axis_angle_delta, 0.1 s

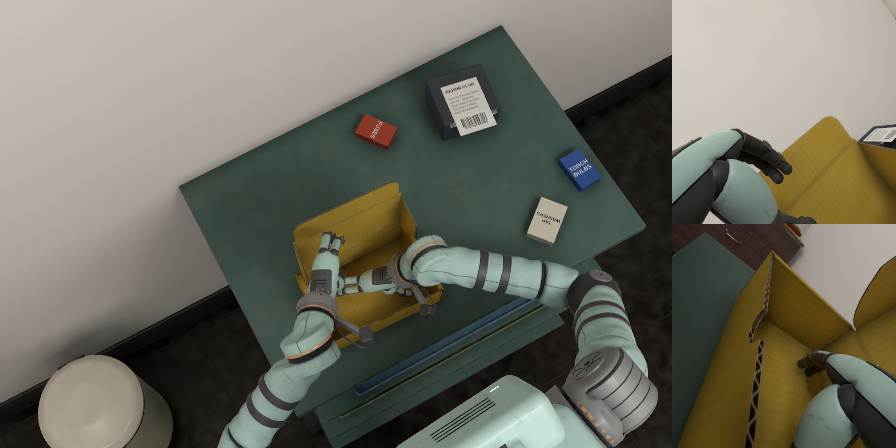R 466 -110 777, 2 2 -100, 60 80 3, 81, tips 13 -32 88, 18 110 90, 4 111 91. L 482 -57 1041, 32 -47 -82, -75 41 -53, 44, tips 12 -11 104, 17 -67 106, 4 -68 106. Base. Camera 37 166 2469, 33 -16 -93, -56 -82 -5

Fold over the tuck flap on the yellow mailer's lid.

right position: -0.1 -0.2 -1.1; rotation: -0.21 0.81 -0.54 0.8; thumb: 0.4 0.7 0.5; index: 0.0 0.0 0.0; middle: -0.1 -1.6 0.7
left position: 1.6 -1.7 2.1; rotation: -0.22 0.17 0.96 8.9; gripper: 4.4; thumb: 0.0 0.0 0.0; index: 0.0 0.0 0.0; middle: 0.0 0.0 0.0
base: 0.0 0.0 0.0
